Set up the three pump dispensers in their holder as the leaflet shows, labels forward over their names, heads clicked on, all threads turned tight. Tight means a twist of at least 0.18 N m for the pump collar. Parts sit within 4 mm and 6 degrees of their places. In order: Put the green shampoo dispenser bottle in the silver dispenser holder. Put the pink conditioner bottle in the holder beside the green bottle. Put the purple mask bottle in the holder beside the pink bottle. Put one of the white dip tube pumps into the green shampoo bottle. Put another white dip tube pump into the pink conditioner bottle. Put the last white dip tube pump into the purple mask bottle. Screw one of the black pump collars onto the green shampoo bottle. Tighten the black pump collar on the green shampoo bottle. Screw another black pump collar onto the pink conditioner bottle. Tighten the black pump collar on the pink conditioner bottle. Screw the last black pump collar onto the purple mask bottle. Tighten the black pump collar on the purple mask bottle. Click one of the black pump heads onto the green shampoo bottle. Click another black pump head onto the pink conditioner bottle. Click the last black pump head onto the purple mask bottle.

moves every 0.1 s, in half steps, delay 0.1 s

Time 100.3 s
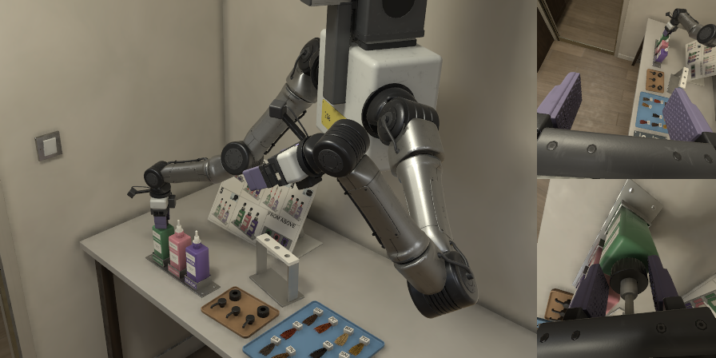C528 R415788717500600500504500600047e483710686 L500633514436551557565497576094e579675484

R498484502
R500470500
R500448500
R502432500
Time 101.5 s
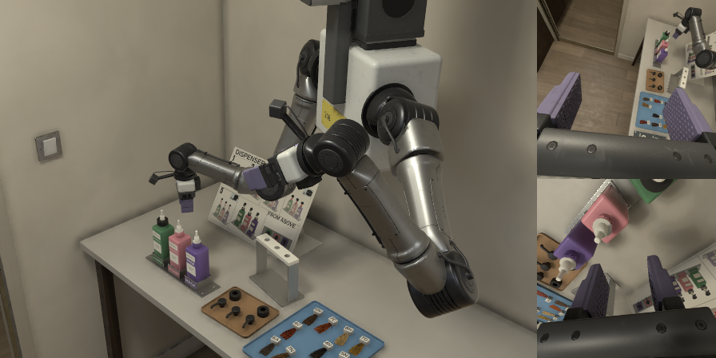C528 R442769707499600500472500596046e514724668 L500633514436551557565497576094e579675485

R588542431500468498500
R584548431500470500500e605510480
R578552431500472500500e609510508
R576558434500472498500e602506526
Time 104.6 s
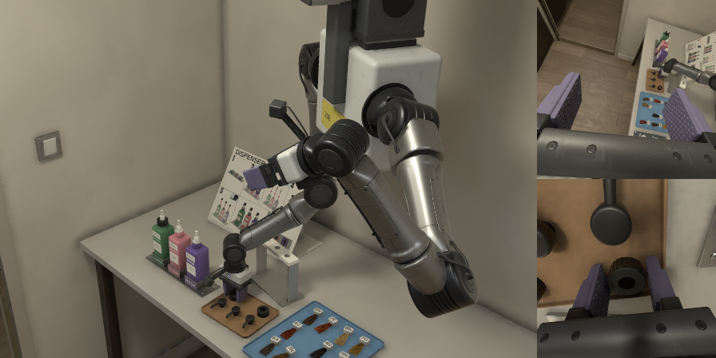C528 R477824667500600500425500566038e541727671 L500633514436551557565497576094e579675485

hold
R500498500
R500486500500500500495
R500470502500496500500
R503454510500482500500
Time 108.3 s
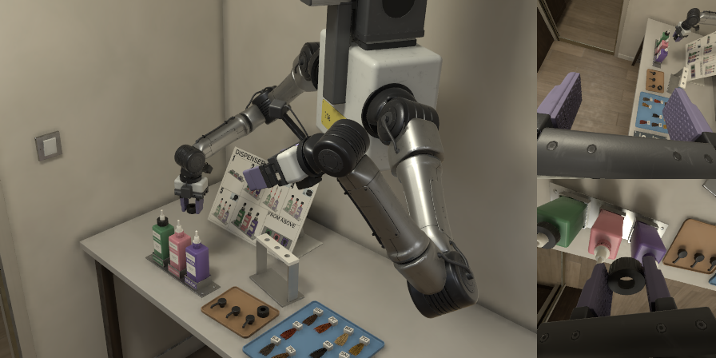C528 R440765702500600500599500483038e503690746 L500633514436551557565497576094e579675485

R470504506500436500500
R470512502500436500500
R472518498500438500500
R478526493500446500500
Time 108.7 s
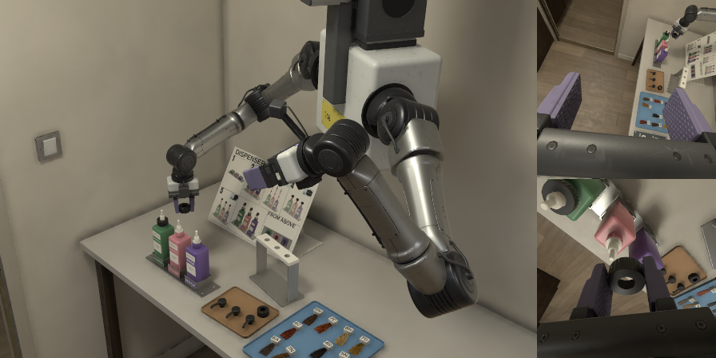C528 R434767703500600500595500531038e497690743 L500633514436551557565497576094e579675485

R481536489500458500500
R489544491500476500500
R498548496
R502544502
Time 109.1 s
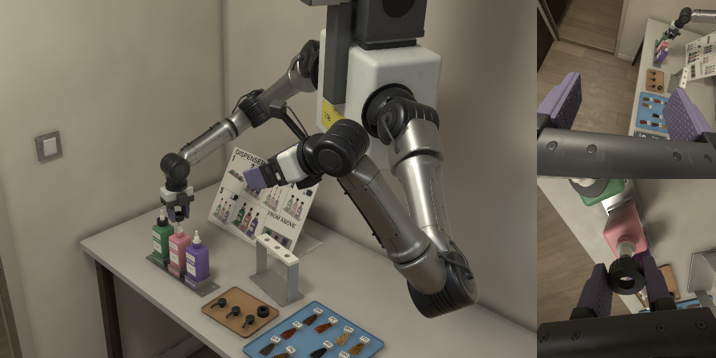C528 R430775702501600500584500555038e494694737 L500633514436551557565497576094e579675485

R500534500
R498516500
R500504500
hold
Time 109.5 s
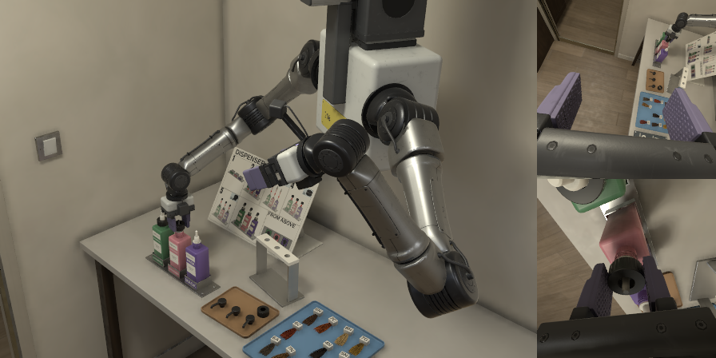C528 R430781702500600500584500555038e494696735 L500633514436551557565497576094e579675485

hold
R498502500
R498504500500500502500
R500508500
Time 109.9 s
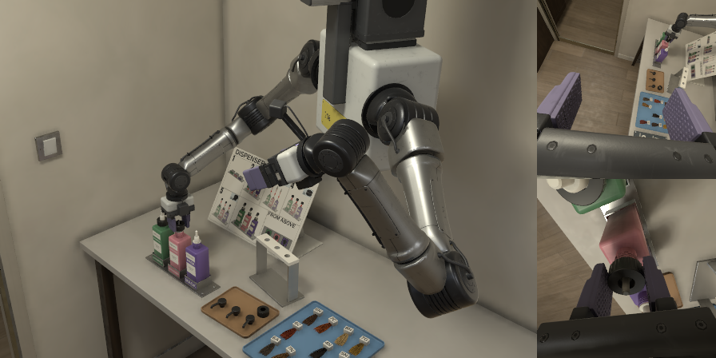C528 R430782702500600500584500555038e494696735 L500633514436551557565497576094e579675485

R502510500
R500512500
R500512500
R500512500
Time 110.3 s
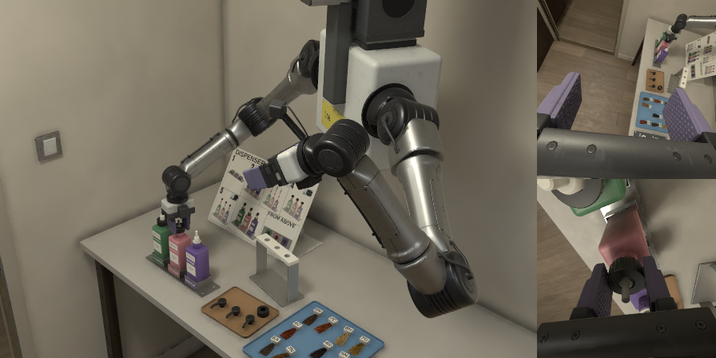C528 R430784702500600500584500555038e494697734 L500633514436551557565497576094e579675485

R500512500
R500508500
hold
hold
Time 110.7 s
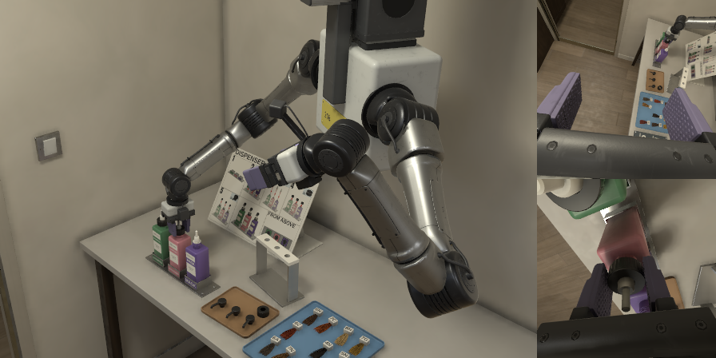C528 R430786702500600500584500555038e494698733 L500633514436551557565497576094e579675485

R502502500500524500500
R502502500500552500500
R500502500500578500500
R500502500500598500500
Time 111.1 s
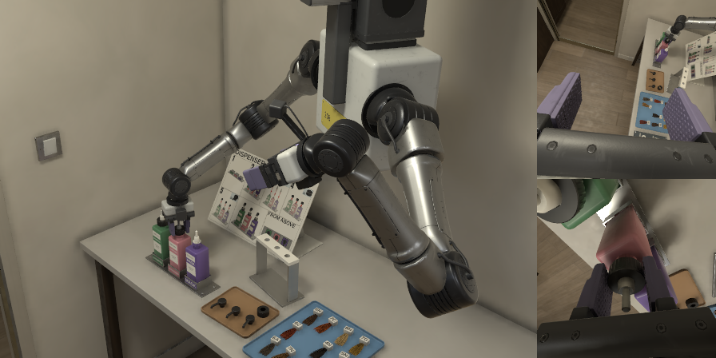C528 R430786702500600500595500531038e495699732 L500633514436551557565497576094e579675485

R502502500500608500500
R502502500500610500500
R500502500502612500500
R500502500502610500500e521528473
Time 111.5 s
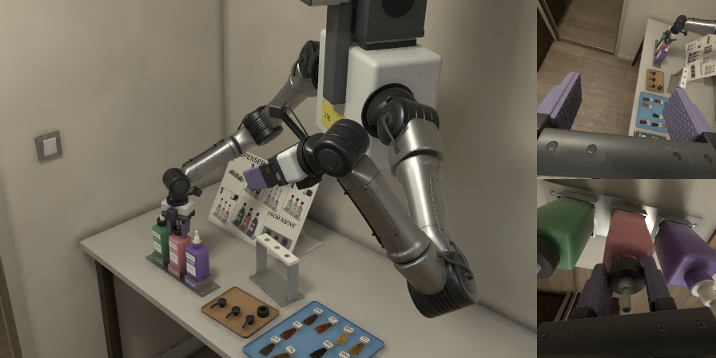C528 R430786702500600500587500451038e498703729 L500633514436551557565497576094e579675485

R502502500500610500500
R502502500500610500500
R500502500500610500500
R500502500500610500500
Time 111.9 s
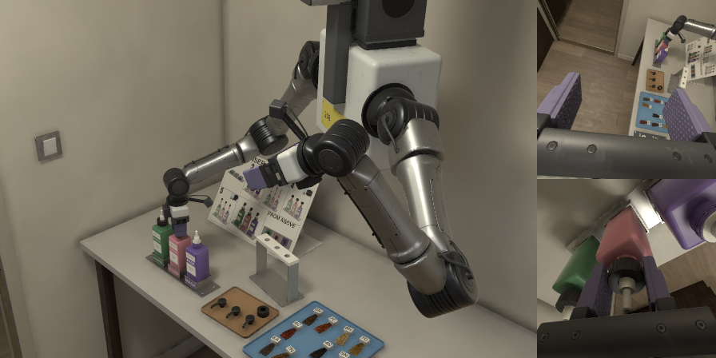C528 R430786702500600500522500402038e503709724 L500633514436551557565497576094e579675485

R500502500500610500500
R500502500500612500500
R502502500500610500500
R502502500500610500500
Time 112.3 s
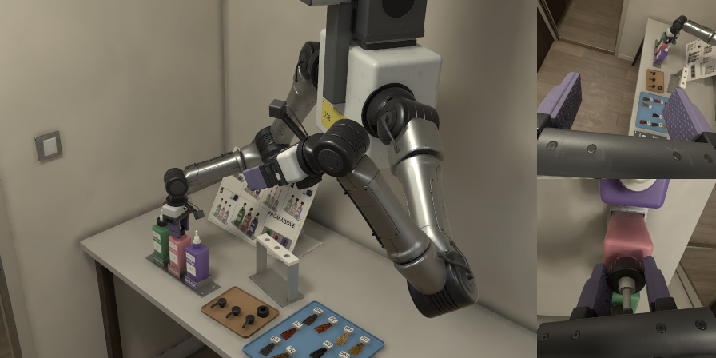C528 R430786702500600500433500425038e507716714 L500633514436551557565497576094e579675485

R500502500500610500500
R500502500500610500500
R500502500500610500500
R500502498500610500500
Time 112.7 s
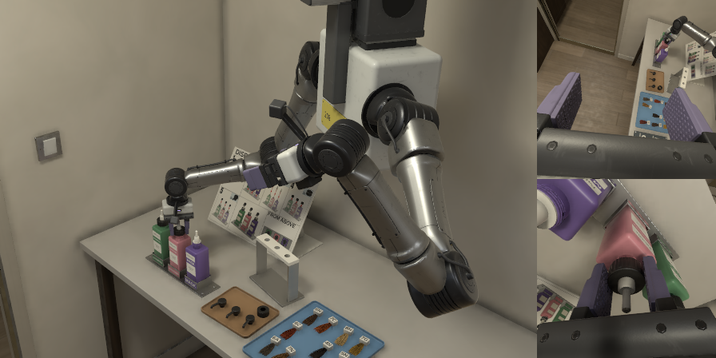C528 R430786702500600500400500500038e510720704 L500633514436551557565497576094e579675485

R500502498500610500500
R500502498500610500500e499510452
R500502498500610500500
R500502500500606500500
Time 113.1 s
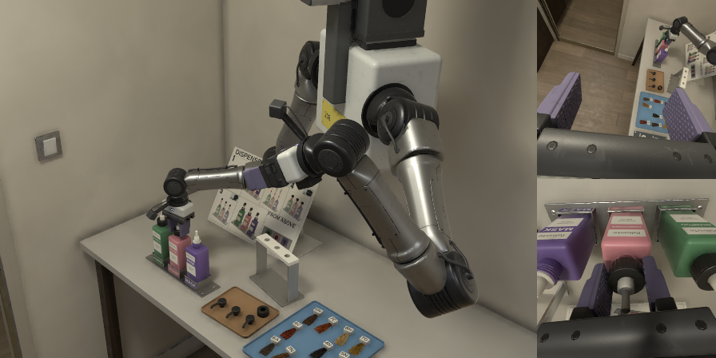C528 R430786702500600500426500567038e510722695 L500633514436551557565497576094e579675485

R500502498500586500500
R500502498500562500500
R500502500500534500500
hold
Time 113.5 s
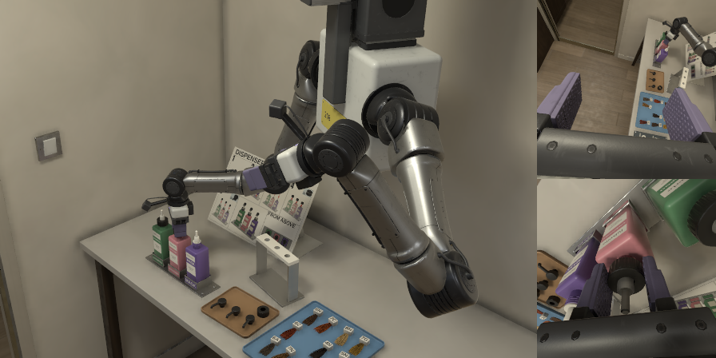C528 R430786702499600500476500597038e509723685 L500633514436551557565497576094e579675485

hold
R500502498500498500510
R500502498500498500508
hold
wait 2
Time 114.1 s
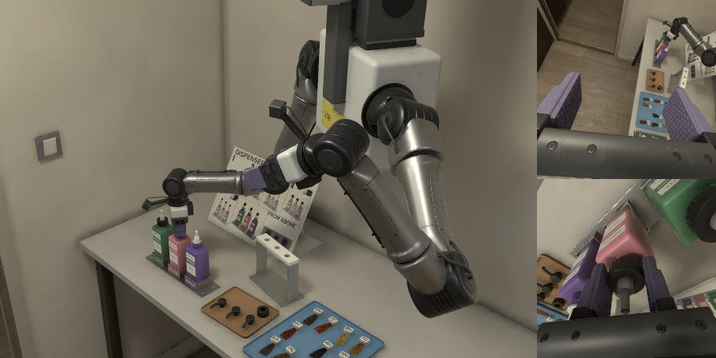C528 R431787702500600500478500597045e509723685 L500633514436551557565497576094e579675485

hold
R498498502500496500500
R500498502500478500500
R500500500500456500500
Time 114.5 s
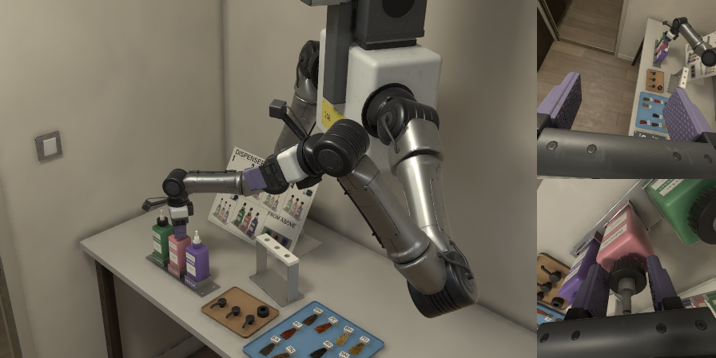C528 R431787702500600500474500597046e509723685 L500633514436551557565497576094e579675485

R498500500500428500500e504498542
R500500500500406500500
R502500502500398500500
R500500500500396500500
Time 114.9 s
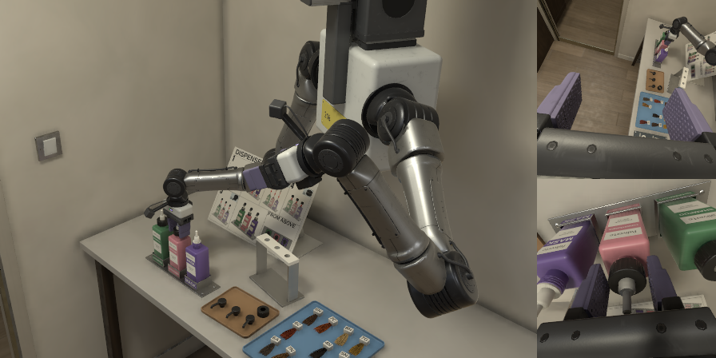C528 R431787702500600500419500558046e510722695 L500633514436551557565497576094e579675485

R500500500500396498500
R500500500500396498500
R500500500498396500500e495482552
R500500502498396500500
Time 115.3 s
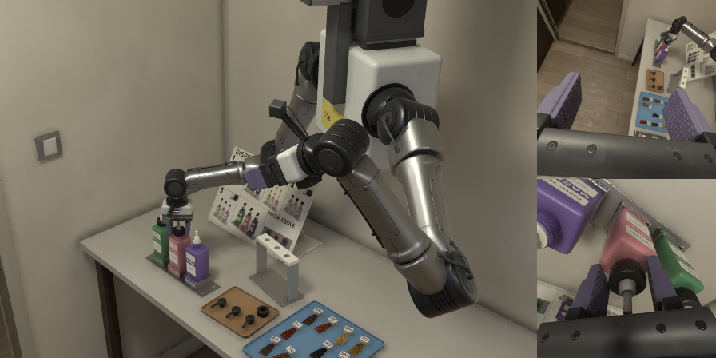C528 R430787702500600500400500492046e509720703 L500633514436551557565497576094e579675485

R500500502500396500500
R500500498500396500500
R500500500500396498500
R500500502500396498500
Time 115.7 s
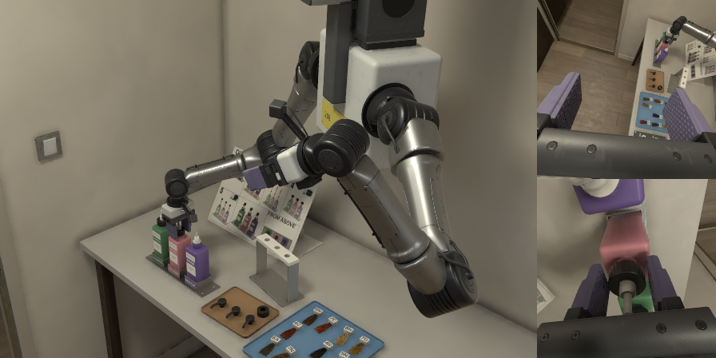C528 R431787702500600501445501417046e507715715 L500633514436551557565497576094e579675485

R500498500498396500500
R500500500498396500500
R500500500500396500500
R498498500500396500500
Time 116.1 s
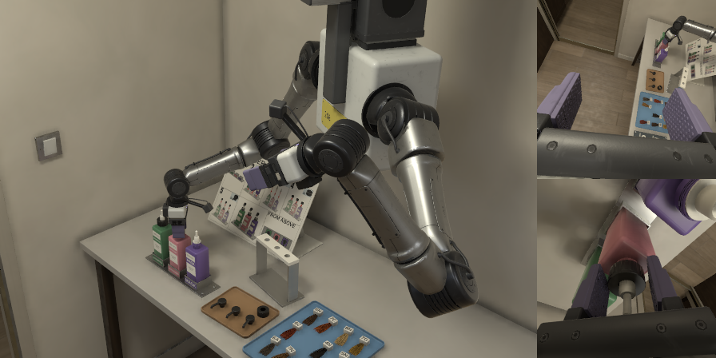C528 R431787702500600500521500402046e503710722 L500633514436551557565497576094e579675485

R500498500500396500500
R500500500500400500500
R500502500500418498500
R500500500500444498500
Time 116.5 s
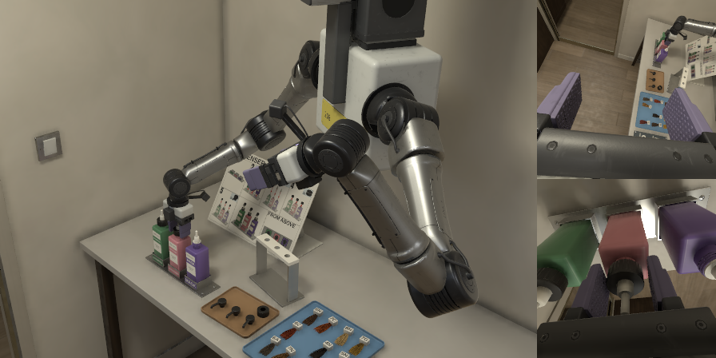C528 R431787702500600501581500441046e500705727 L500633514436551557565497576094e579675485

R500498500500470500500
hold
hold
hold
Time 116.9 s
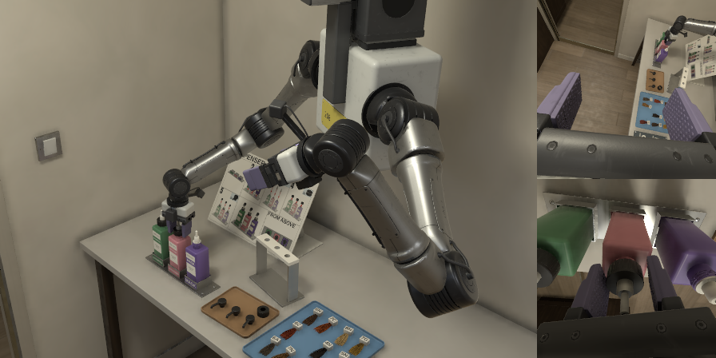C528 R431787702500600501588500452046e499705728 L500633514436551557565497576094e579675485

R500500500500500500488
hold
hold
hold
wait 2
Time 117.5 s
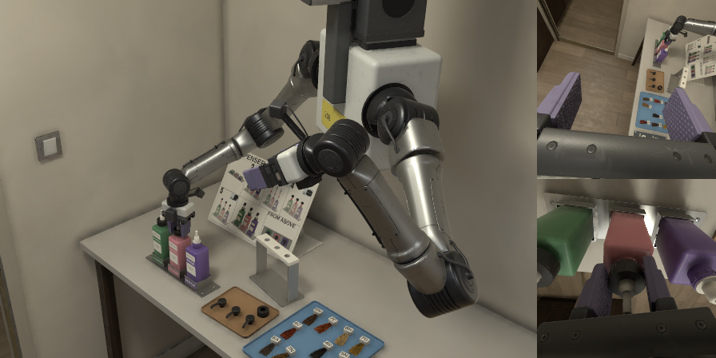C528 R431787702500600500588500452038e499705728 L500633514436551557565497576094e579675485

R500500500500512500500
R500500500500532500495
R500500500500560500500
R500502500500586500500
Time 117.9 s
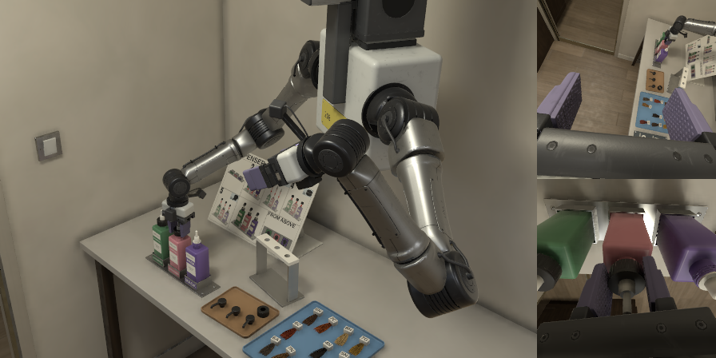C528 R431787702500600500582500443037e500705727 L500633514436551557565497576094e579675485

R500502500500600500500
R500502500500604500500
R500500500500606500500
R500500500502606500500
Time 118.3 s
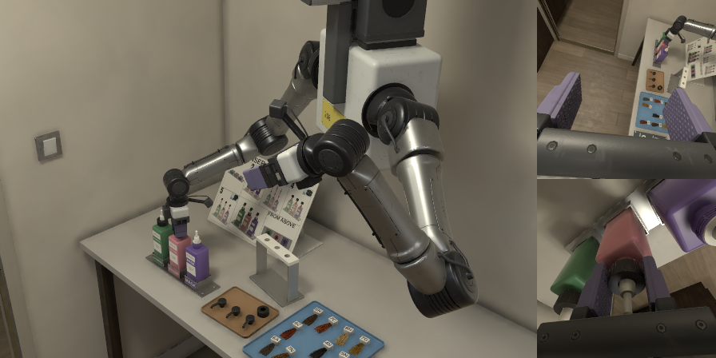C528 R431787702500600500514500401037e504711721 L500633514436551557565497576094e579675485

R500500500502606500500
R500502500502606500500
R502502502500606500500
R502502502500604500500
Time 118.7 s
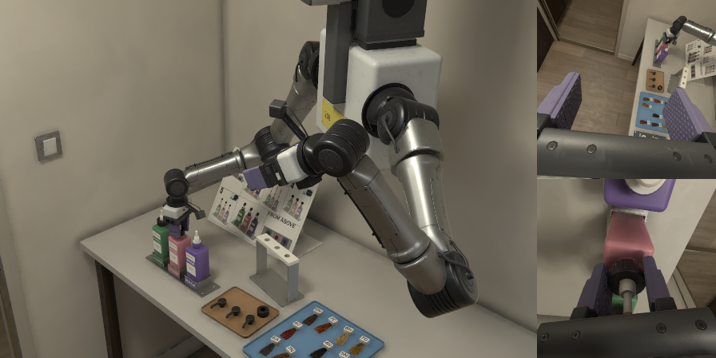C528 R430787702500600500438500422037e507716713 L500633514436551557565497576094e579675485

R502500500502604500500
R500500500502606500500
R500500500500606500500
R500500500500604498500e502514458
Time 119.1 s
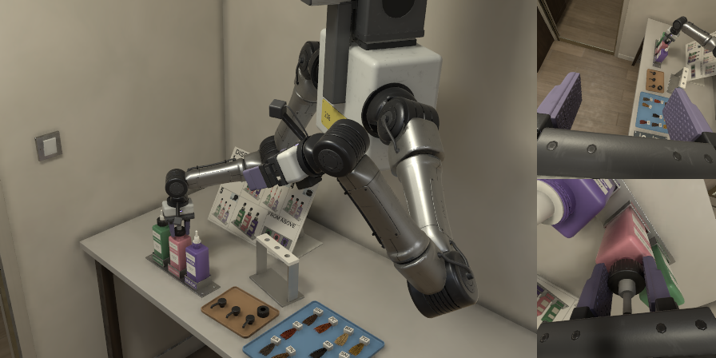C528 R431787702499600500400499491037e510720703 L500633514436551557565497576094e579675485

R500500500500604498500
R500500500500606500500
R500500498500606500500
R500500498500606500500
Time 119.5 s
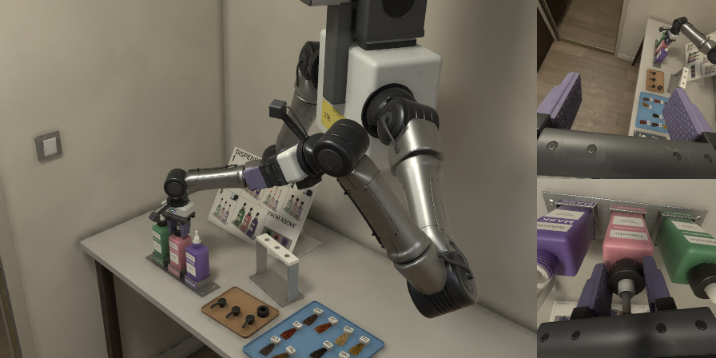C528 R430787702499600500424500566037e510723693 L500633514436551557565497576094e578675484

R500500498500592500500e494502458
R500500498500568500500
R500500500498542498500
R500500498498520498500
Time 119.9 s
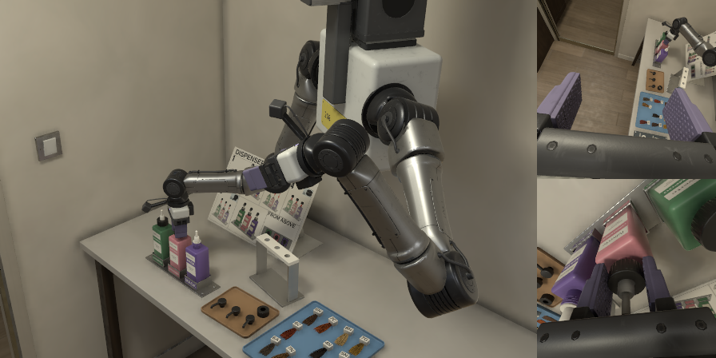C528 R431787702499600500472499596037e509723686 L500633514436551557565497576094e579675485

R500500498500504500500
hold
hold
R500500500500500500510
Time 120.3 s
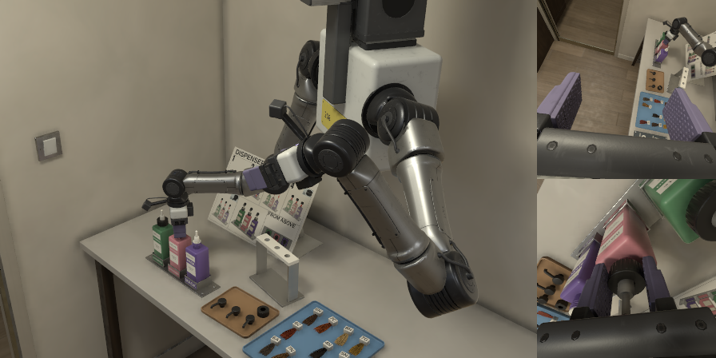C528 R431787702500600500481500598037e509723685 L500633514436551557565497576094e579675485

R500500500500500500509
hold
hold
R500500500500496500500
